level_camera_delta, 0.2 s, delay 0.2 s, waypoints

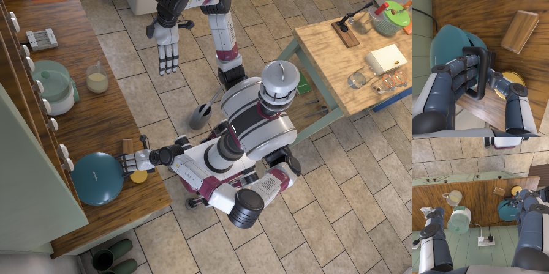R 76 790 634, 0 100 0, 47 0 -88, 126, tips 0 -75 145, 23 74 147, 0 74 147, -23 74 147. L 24 1150 348, -61 79 5, 74 54 41, 8, tips 0 14 144, 23 -12 145, 0 -12 145, -23 -12 145. Camera 1261, 27 88 38, 96 -29 0

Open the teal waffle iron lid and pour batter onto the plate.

R500500501 L493456492496500509503t500501501i500497501m500499500r500499500
